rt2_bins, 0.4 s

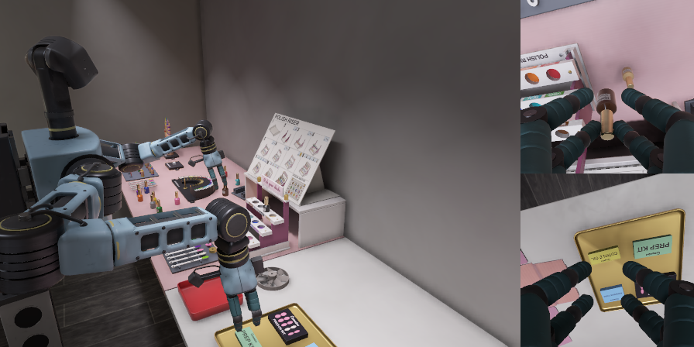R 265 -504 940, 12 -4 -99, 34 94 0, 28, tips 19 -22 131, 19 22 131, -19 22 131, -19 -22 131. L 577 176 946, 23 -9 -97, 33 95 -1, 25, tips 18 21 131, 19 -20 131, -19 -13 132, -19 13 132. Base. Camera -46 -1023 1458, 53 78 -33, 82 -57 -1

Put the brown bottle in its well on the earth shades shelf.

0 128 127 128 128 128 128 192 128 128 128 128 128 128 128 128 128 128 128 128 167 68 128 128 127 96 198 128 128 128 128 128 128 128 128 128 128 128 128 128 128 128
